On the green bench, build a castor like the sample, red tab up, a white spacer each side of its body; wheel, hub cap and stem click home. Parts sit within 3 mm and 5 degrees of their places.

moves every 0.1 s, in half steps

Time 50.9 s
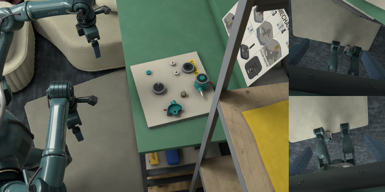C557 R427764384500600500538500408110e426721311 L437755471501600500539499408110e365721473

hold
B503500496
B512501485
B524503470
B536504454
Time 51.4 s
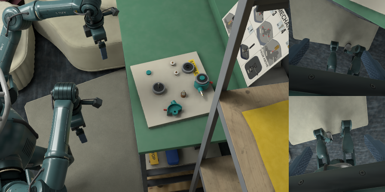C557 R433764382500600500533499406110e427721310 L448755468501600500534499406110e373721475

B546504442
B554503433
B558503427
B560504424
B558504426
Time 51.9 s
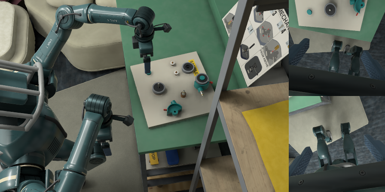C557 R459764370500600500508500400110e434721302 L494755450501600499509499400110e421721475

B555504431
B548503438
B540503449
B529502463
B517501478
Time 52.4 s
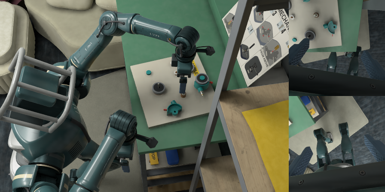C557 R475764357500600500490500401110e438721294 L525756428500600499491500400110e461721466

hold
hold
hold
hold
hold
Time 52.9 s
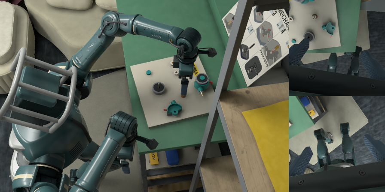C557 R475764357500600500489500401110e438721293 L525755427500600499490499401110e464721465

hold
L498508520500494500460e500508522
L496518543500488500460e498516544
L494530571500482500460e488518565
L494538587500478500460
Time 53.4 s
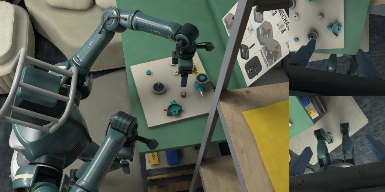C557 R475764357500600500489500401110e438722293 L525760438501600500500500400081e463723472

L493544597500474500460e481532582
L493546599500472500460
L493548601500472502468
L491548599500472502500
L491552597500472500500e478548566
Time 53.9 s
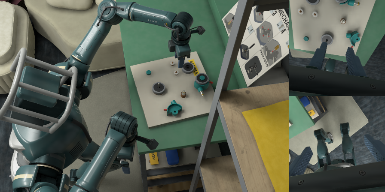C557 R475764357500600500489500401110e438721293 L523772463500600499524499403036e457732492

L493554597502472500500
L492556595502472500500
L494556593500472500500e479554552
L494560591500474500500
L494566589500474500500
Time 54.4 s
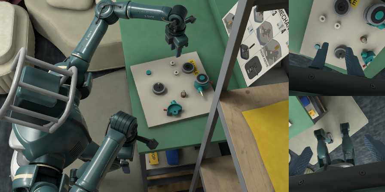C557 R475764357500600500489500401110e438721293 L521788488500600500547499412036e451746507

L493572581502474500500e479556536
L494576573500472500500
L497572553500476500500
L499558530500482500500e493534515
L499534510e499524508
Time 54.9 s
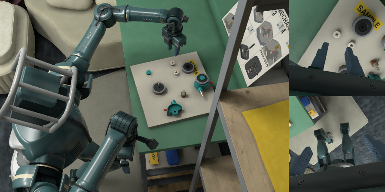C557 R475764357500600500489500401110e438721293 L519805502500600500564500423036e446758514

hold
hold
hold
hold
L500534500
L500566500
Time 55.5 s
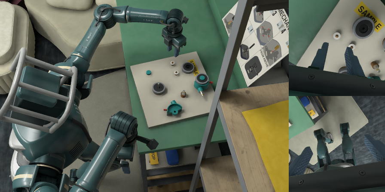C557 R475764356500600500489500401110e438721293 L520807502500600500564499423036e446760514

L500584502
L502576500
L502560498
L500540500
L500520500
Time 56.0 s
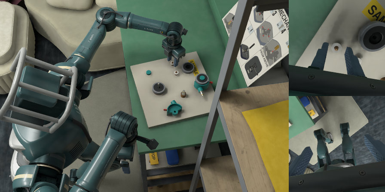C557 R475764357500600499489499401110e438721293 L520825502500600500564500423036e447765515

hold
hold
L500500500500500500480
hold
hold
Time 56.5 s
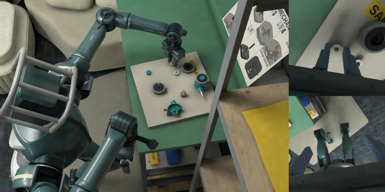C557 R475764357500600499489499401110e438721293 L520826502500600500564500423021e447765515

hold
hold
hold
L500480500500500500495
L498460496
L490450477
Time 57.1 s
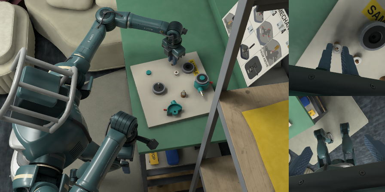C557 R475764357500600499489499401110e438721293 L520822501500600500564500423020e446764515

L478452454
L468458433
L463462421
L460466415
L460470415
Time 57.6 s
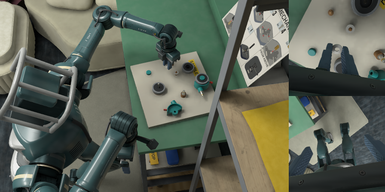C557 R475764357500600499489499401110e438721293 L512811485501600500564500423020e444762516

L460474415
L461478419500500502500
L468488431
L476496450
L486500473
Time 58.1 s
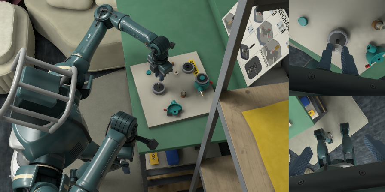C557 R475764356500600499489499401110e438721293 L503806466500600501564500423020e447759514

L495500490
hold
hold
L502528502e498504502
L502552502e496508504
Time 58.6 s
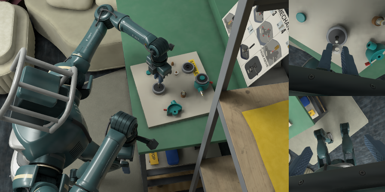C557 R475764357500600499489499401110e438721293 L503808465500600500564500423020e447759514

L500552502
L500534500
L500528500
L500530500
L500532500
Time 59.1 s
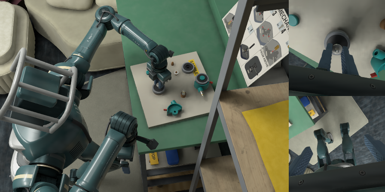C557 R475764357500600500489500401110e438721293 L503818465500600500564500423020e447762514

L500530500
L500520500
L500506500500500500510
L500504500500500500508
hold
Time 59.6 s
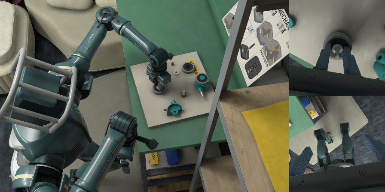C557 R475764357500600499489499401110e438721293 L503822465500600500564500423028e447763514

L500504500
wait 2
L500478500
L500454500
L502438500
L501442494
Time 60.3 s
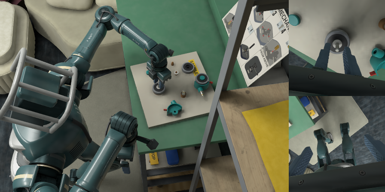C557 R475764357500600499489499401110e438722293 L503815465500600500564500423028e447761514

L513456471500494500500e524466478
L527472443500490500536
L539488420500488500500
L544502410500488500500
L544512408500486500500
